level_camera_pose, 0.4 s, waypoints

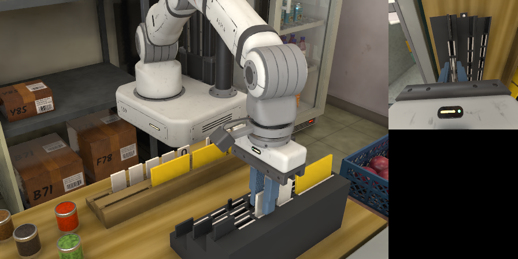R 109 422 519, 0 100 -1, -60 1 80, 17. Base. Camera 558, 0 49 87, 100 1 0
R527606380500600499440501580017 B500500500

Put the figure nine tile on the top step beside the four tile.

R527599382500600499440501580024
